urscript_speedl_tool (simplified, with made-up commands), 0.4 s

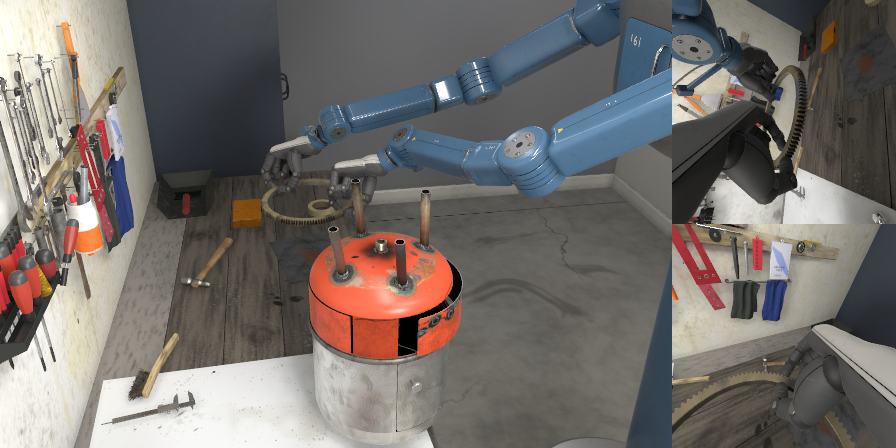R -203 849 1792, -31 90 -32, -77 -3 64, 5, tips 25 46 154, 26 80 157, 9 64 89, -15 61 79, -31 59 73. L -10 844 1626, -41 84 -35, 77 11 -63, 4, tips 25 -49 154, 28 -83 157, 9 -64 89, -14 -61 79, -31 -59 72. Camera 1218, -1 47 88, 100 3 0

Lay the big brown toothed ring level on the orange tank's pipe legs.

right: speedl(in_tool([0.023, 0.002, -0.043, 0.00, 0.00, 0.00]), a=5)
right: rq_move(255)
right: set_thumb([0.000, 0.000, 0.000])
right: set_index([0.000, 0.000, 0.000])
right: set_middle([0.000, 0.000, 0.000])
right: set_ring([0.000, 0.000, 0.000])
right: set_little([0.000, 0.000, 0.000])
left: speedl(in_tool([-0.027, -0.004, -0.040, 0.00, 0.00, 0.00]), a=5)
left: rq_move(255)
left: set_thumb([0.000, 0.000, 0.000])
left: set_index([0.000, 0.000, 0.000])
left: set_middle([0.000, 0.000, 0.000])
left: set_ring([0.000, 0.000, 0.000])
left: set_little([0.000, 0.000, 0.000])
